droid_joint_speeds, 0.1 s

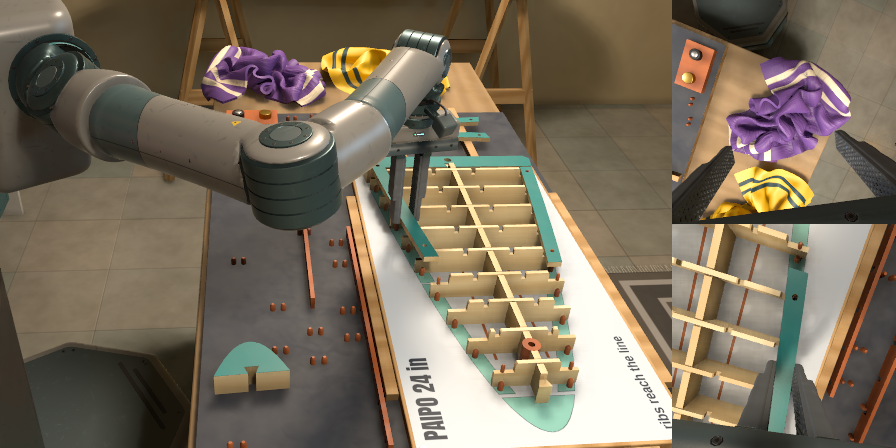R joints 130 79 -124 111 -82 93 142, 475 -515 953, 0 0 -100, -93 37 0, 20. L joints 118 30 -99 84 -67 97 -126, 639 173 1105, 0 0 -100, 0 100 0, 128. Torso joints 618. Base. Camera -235 -1266 1620, 50 66 -56, 81 -58 4

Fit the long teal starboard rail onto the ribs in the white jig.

[-0.07, 0.01, -0.01, 0.02, -0.05, -0.07, 0.01, 1.00, 0.00, 0.00, 0.00, 0.00, 0.00, 0.00, 0.00, 0.00, 0.000, 0.000, 0.000, 0.00]
